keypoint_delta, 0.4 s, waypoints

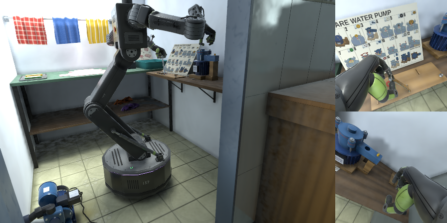R 249 20 1356, 1 100 0, 88 0 47, 23, tips 17 21 106, 17 73 107, 6 44 74, -10 40 66, -21 39 60. L -47 121 1861, 24 88 -40, -86 0 -51, 8, tips 16 -27 106, 19 -55 108, 7 -45 63, -10 -43 56, -22 -42 51. Base. Camera 1027, -1 32 95, 100 3 0

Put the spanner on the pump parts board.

R500500500496500498504500502t500500500i500501500m500500500r500500500l500500500 L454565578490515533476515525t501498499i501505497m500500500r500501500l501501500 B500500500
